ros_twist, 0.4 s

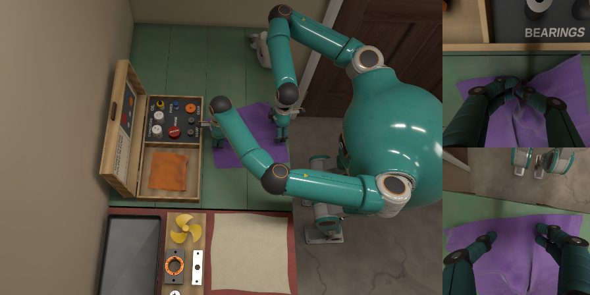R 373 -93 789, 0 1 -100, -20 98 1, 64, tips 0 -41 146, 12 40 147, -12 40 147. L 587 -46 775, 0 2 -100, -6 -100 -2, 0, tips 0 6 142, 12 -5 143, -12 -6 144. Base. Camera 620 637 2126, -3 -44 -90, -100 -1 4

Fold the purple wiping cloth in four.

right_twist: {linear: {x: 0.000, y: -0.001, z: -0.024}, angular: {x: 0.00, y: 0.00, z: 0.00}}
right_gripper: {position: 0.065}
right_thumb: {thumb_x: 0.000, thumb_y: 0.000, thumb_z: 0.000}
right_index: {index_x: 0.000, index_y: 0.000, index_z: 0.000}
right_middle: {middle_x: 0.000, middle_y: 0.000, middle_z: 0.000}
left_twist: {linear: {x: 0.000, y: 0.000, z: 0.000}, angular: {x: 0.00, y: 0.00, z: 0.00}}
left_gripper: {position: 0.000}
left_thumb: {thumb_x: 0.000, thumb_y: 0.000, thumb_z: 0.000}
left_index: {index_x: 0.000, index_y: 0.000, index_z: 0.000}
left_middle: {middle_x: 0.000, middle_y: 0.000, middle_z: 0.000}
cmd_vel: {linear: {x: 0.000, y: 0.000}, angular: {z: 0.000}}
